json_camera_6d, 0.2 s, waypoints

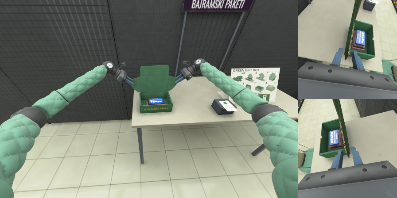R 224 -148 911, -76 54 36, -8 -63 77, 28. L -132 -131 888, 76 46 45, 8 63 -77, 30. Base. Camera 642, 0 -78 -63
{"right": {"position": [0.224, -0.148, 0.911], "rotation": [-0.642, -0.560, -0.523, -0.080, -0.629, 0.773], "gripper": 0.028}, "left": {"position": [-0.132, -0.131, 0.888], "rotation": [0.639, -0.629, -0.443, 0.082, 0.628, -0.774], "gripper": 0.030}, "base": [0.000, 0.000, 0.000]}

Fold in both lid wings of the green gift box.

{"right": {"position": [0.225, -0.149, 0.911], "rotation": [-0.642, -0.564, -0.520, -0.079, -0.626, 0.776], "gripper": 0.000}, "left": {"position": [-0.133, -0.131, 0.887], "rotation": [0.639, -0.629, -0.443, 0.082, 0.628, -0.774], "gripper": 0.027}, "base": [0.000, 0.000, 0.000]}
